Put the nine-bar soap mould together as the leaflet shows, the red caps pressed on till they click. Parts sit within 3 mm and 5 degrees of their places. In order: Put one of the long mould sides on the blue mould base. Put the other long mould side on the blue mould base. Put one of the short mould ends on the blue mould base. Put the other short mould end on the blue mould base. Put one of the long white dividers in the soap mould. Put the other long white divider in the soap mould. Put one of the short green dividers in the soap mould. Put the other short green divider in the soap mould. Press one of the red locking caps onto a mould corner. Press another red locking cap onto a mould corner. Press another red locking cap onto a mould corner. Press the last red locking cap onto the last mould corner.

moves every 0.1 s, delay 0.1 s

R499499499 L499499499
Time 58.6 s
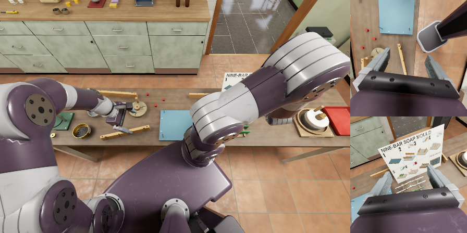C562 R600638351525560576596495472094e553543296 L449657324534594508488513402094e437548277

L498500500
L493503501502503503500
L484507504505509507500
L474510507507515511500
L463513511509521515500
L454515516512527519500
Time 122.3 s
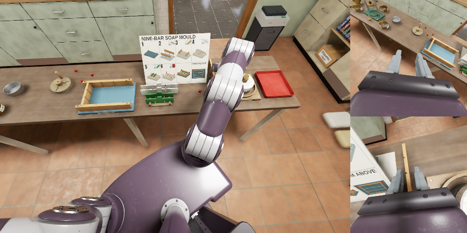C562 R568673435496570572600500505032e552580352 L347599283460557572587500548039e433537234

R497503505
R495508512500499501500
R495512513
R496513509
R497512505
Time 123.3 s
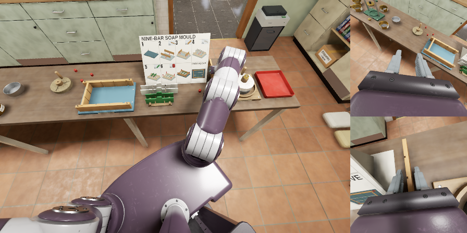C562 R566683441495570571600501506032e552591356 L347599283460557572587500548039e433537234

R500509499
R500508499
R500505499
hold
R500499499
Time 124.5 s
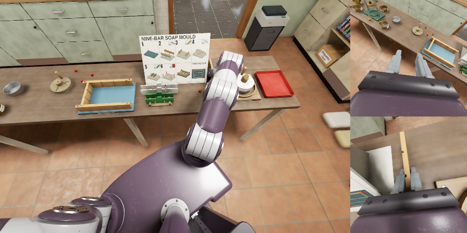C562 R566689441495570571600501506016e552596357 L347599283460557572587500548039e433537234

R500483499
R500475499
R499471498
R499474498
R499481499
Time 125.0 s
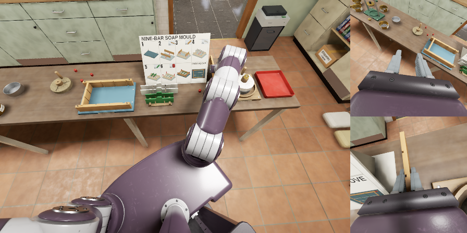C562 R566680441495570571600501506015e551588355 L347599283460557572587501548039e433537234

R500490499
hold
hold
hold
R500492490501501500500
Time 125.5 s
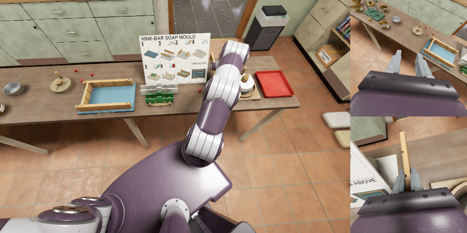C562 R566675441495570571600501506015e551584355 L347599283460557572587501548039e433537234

R501484479501503500500
R503474466500504500500
R503467456499505500500
R501465451499506500500
R495466450498507500500
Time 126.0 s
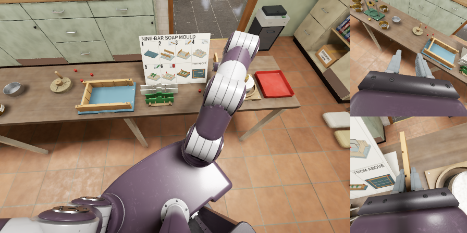C562 R567664425501570572600501499015e550571346 L347599283460557572587501549039e433537234

R484469452496507501500
R471474455494505501500
R457483463493501501500e472471473
R447491471492497501500e472479480
R441498480492496501500e471487487
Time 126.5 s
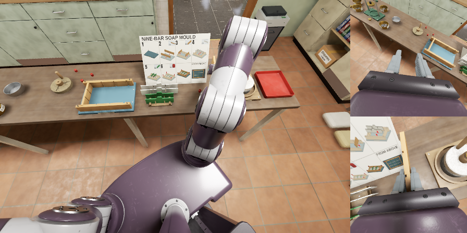C562 R553651403506575566600501491015e539552328 L348599283460557572587501549039e434538235

R441503486492496501500e472498488 Le500500500
R446504490494497501500
R452503492497497501500
R456503492499497501500
R462503493501497501500e487516482
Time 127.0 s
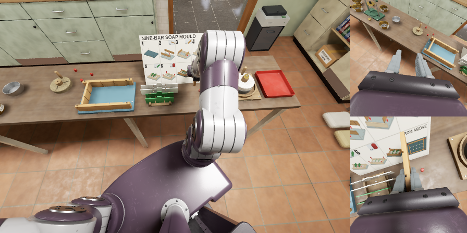C562 R526651396502581558600501496015e525552316 L348598283460557572587500549039e434536234

R468502495e490501498 Le499500500
R470503496501498501500e490497503
R473502498e491500501
R468501496502498500500e489501500
R454502494503497500500e485506498 Le500499500
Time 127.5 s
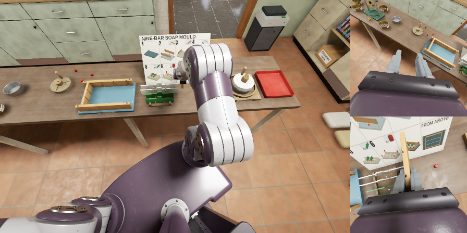C562 R509653394500580559600501499015e519557312 L348599283460557572587500548039e433537234

R444503493504497501500e480507499
R439503492505496501500e477506503
R438503493506496501500e473506505
R440504493505497501500e470507507 Le500502500
R440504494505498501500
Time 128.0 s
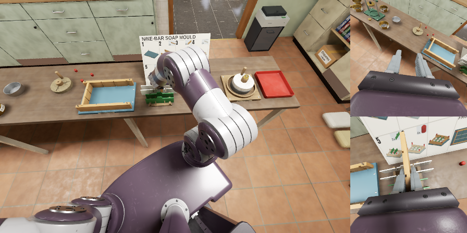C562 R479656391497575566600500505015e508560313 L348599283460557572587500549039e433537234

R440505493505499501500
R440505493504500501500
R440505493503499501500
R440506493502499501500
R440506493
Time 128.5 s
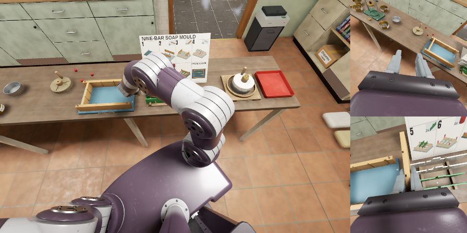C562 R446658387496570571600500506015e488567316 L348599283460557572587500549039e434537234

R446510493
R457517494501499501500
R472521496
R486522498
R496516500
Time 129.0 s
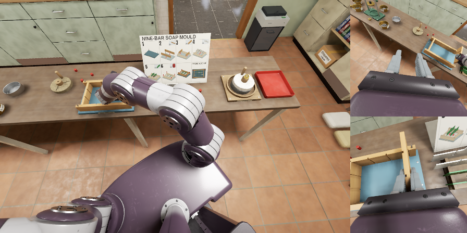C562 R423667384496569572600500506015e471579317 L348599283460557572587500549039e434537234

R500508500
R502502500
hold
hold
R501499500
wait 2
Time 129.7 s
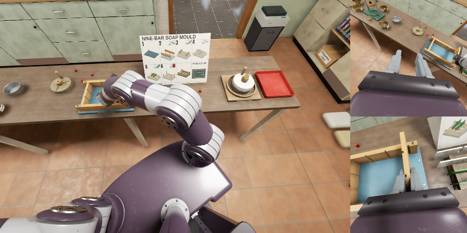C562 R422671384495569572600500507015e469584317 L348599283460557572587500548039e434537234

hold
hold
R502499500
hold
R502499500
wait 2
R502499500
R503499501
R504498502499499499500
R505498502
R505499502
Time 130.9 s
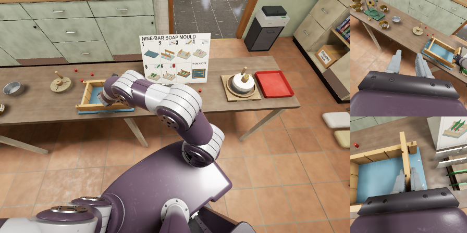C562 R423671385495569572600500507015e470583318 L348599283460557572587500548039e434537234

R504502501
R502504500
R501504499
R501504499
R501504499
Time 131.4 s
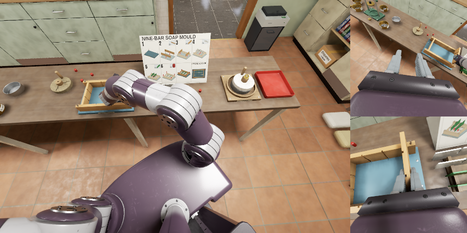C562 R424672385495570571600499507015e470584318 L348599283460557572587500548039e434537234

R502505500
R502505500
R502505499
R501505499
R501505500
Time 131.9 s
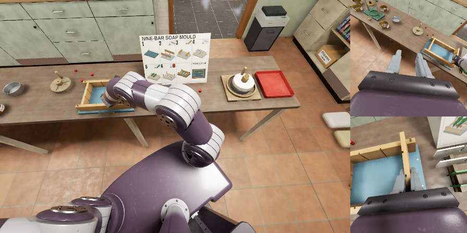C562 R424675385495570571600500508015e470586319 L348599283460557572587500548039e434537234

R501504500
R502504499
R502504499
R501505500
R501505500
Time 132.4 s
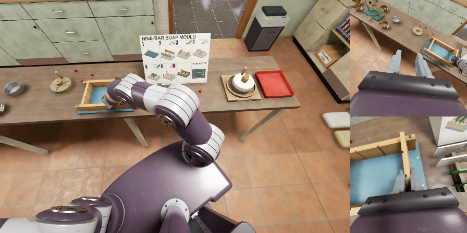C562 R424678385495570571600500507015e469588319 L348599283460557572587500548039e434537234

R501504500
R501504499
R501504499
R501504499
R501505500
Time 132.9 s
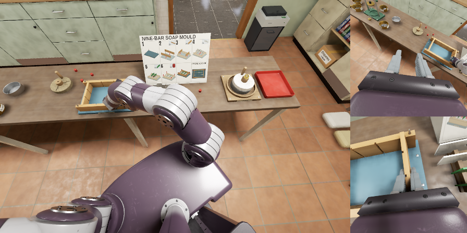C562 R424682385495570571600499507015e468591319 L348599283460557572587500548039e434537234

R502505500
R502505500
R501504499
R501504499
hold
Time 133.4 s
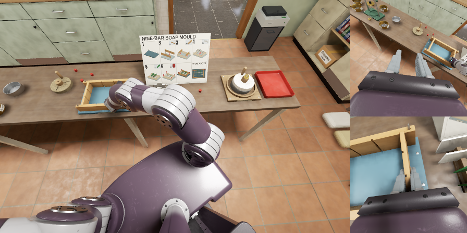C562 R424685385495570571600500507015e468594320 L348599283460557572587500548039e434537234

R501499500
R502499500
hold
hold
hold
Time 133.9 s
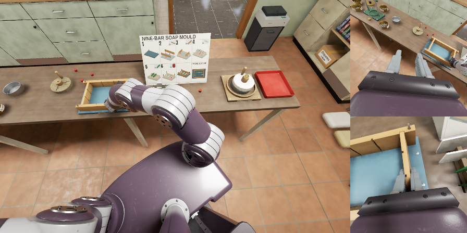C562 R424685385495570572600500508015e468594319 L348599283460557572587500548039e434537234

hold
R501499500500500500511
hold
hold
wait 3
R501498499
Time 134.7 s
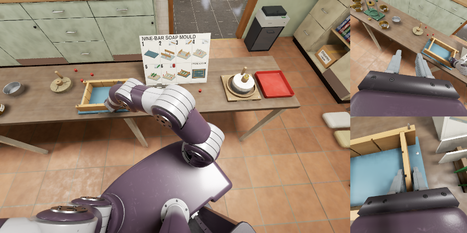C562 R424685385495570571600499507026e468594320 L348599283460557572587500548039e434537234

R501489499
R502476500
R505462502500498500500
R510454504499496500497
R519465507498488500500
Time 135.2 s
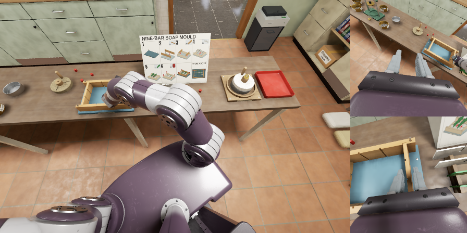C562 R425675385494570572600500509026e470586319 L348599283460557572587500548039e434537234

R527483511497478499500
R533496512495473498500
R536501512493472497496
R540502513496472498500
R543501513499473500500e552524494 Le500499500
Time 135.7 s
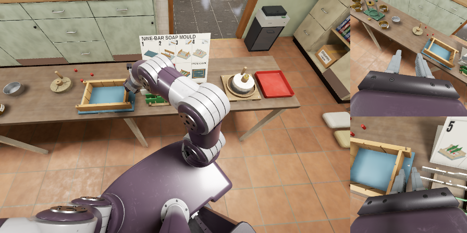C562 R438667391470575559589500546019e489573322 L348599283460557572588500548039e434537234

R536501509502479502500e538520495 Le500498500
R524499507504485504500e522508503
R516498507505488505500e514504507 Le499498500
R515500506505489505500e513504508
R517499507505487506500e514506511
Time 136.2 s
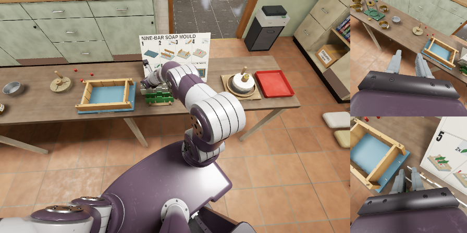C562 R454666396447571546566501575019e507580322 L348598283460557572588500548039e433535235

R522498507506481507500e518506522
R527498508505475508500e522507533
R530499508503473507500e524512538
R533501507502472505500
R535500507501472503500
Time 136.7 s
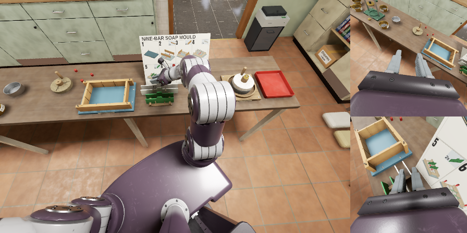C562 R468666401422559523528500596019e517585335 L348599283460557572588500548039e433536234

R532500506500475502500
R525501504500481502500
R516500502500488501500
R507499500
R502499499500499500500
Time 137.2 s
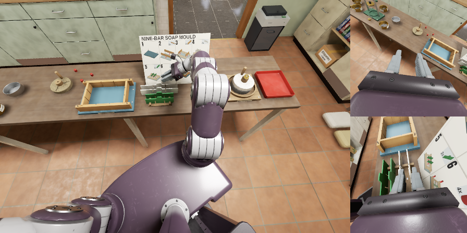C562 R481667403417555494493500600019e527596349 L348599283460557572588500548039e433536234

hold
hold
R500499499
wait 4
R500499499
R499499499
hold
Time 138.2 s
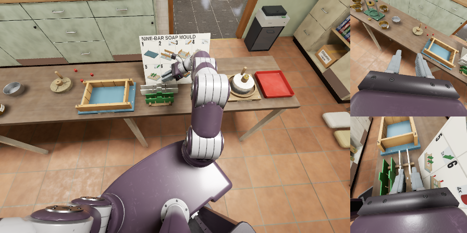C562 R481667403417555494493500600019e527596350 L348599283460557572587500548039e433536234

hold
hold
R494502498
R488506498499499500500
R485511498
R486514498
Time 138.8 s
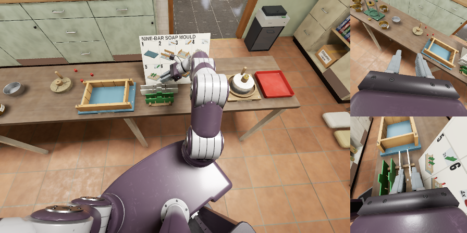C562 R478668403417555493492501600019e526597351 L348599283460557572587500548039e433536234

R491513498
R496511499
R499511499
R501510499
R501506499
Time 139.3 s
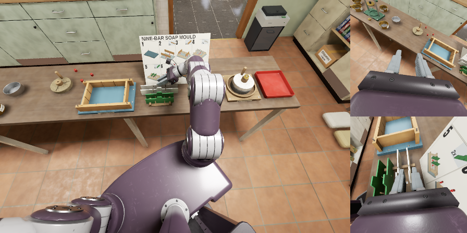C562 R474675403417555492492501600019e523603352 L348599283460557572587500548039e433536234

R500502499
R500500499
hold
R501499499500500500481
hold
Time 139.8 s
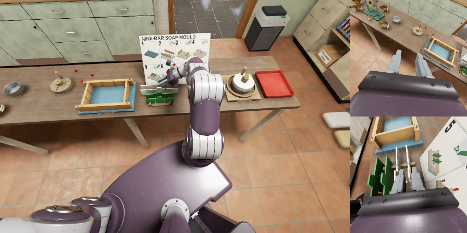C562 R474677403417555493492501600019e523604352 L348599283460557572587500548039e433536234

hold
hold
R500497499
R500488499
R500477499
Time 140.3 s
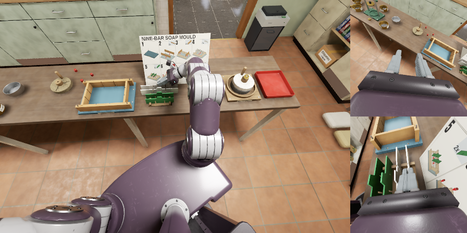C562 R474677403417555493492501600003e523604352 L348599283460557572587500548039e433536234

R500464499
R500456499
R500461498
R500472499
R500485500
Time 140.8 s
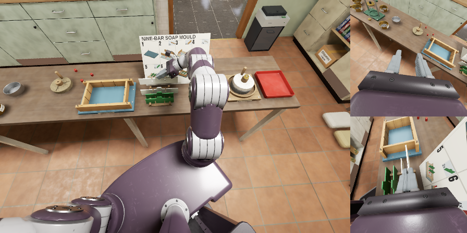C562 R474660403417556493492501600003e523591349 L348599283460557572587500548039e433536234

hold
R501498499500500500500
hold
hold
R488498497
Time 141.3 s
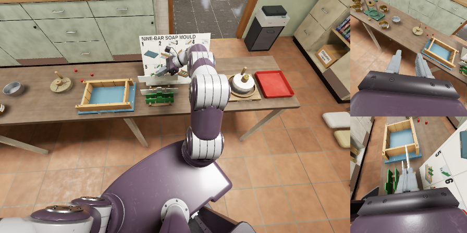C562 R474656403417556493492501600003e523589348 L348599283460557572587500548039e433536234

R474498496
R458496495
R446494493
R440494492
R438494492501501501500
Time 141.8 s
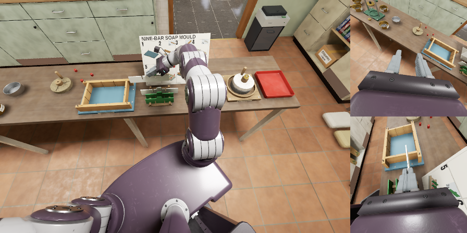C562 R457656401417556492492502600003e515588347 L348599283460557572587500549039e433536234

R439494492
R439494492
R439494492501500501500
R439494492
R438494492
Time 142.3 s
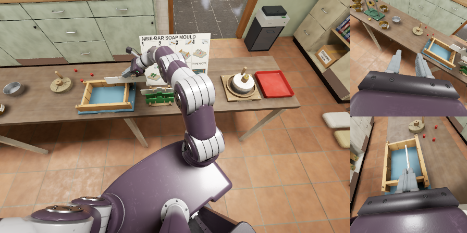C562 R427654397417556493492501600003e498590345 L348599283460557572587500549039e433536234

R440495493
R448503494e482509499 Le502505500
R459512495501501501500
R475518497
R490517499
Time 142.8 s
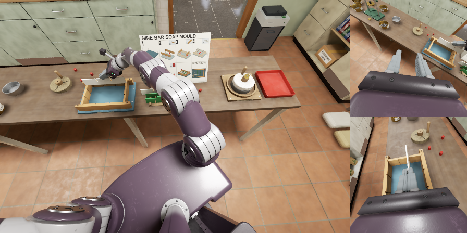C562 R395654393417556493492500600003e481597346 L348598283460557572587500548039e434536234

R499511499
R501504499
hold
R501499500
hold
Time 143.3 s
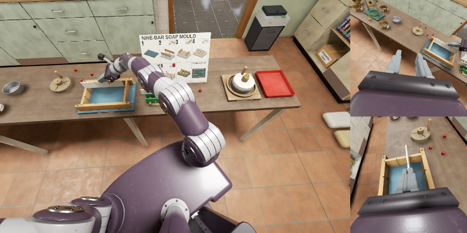C562 R391659393417555494492500600003e479602346 L348598283460557572587500548039e434536234

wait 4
R502499499
hold
R502499500
hold
hold
hold
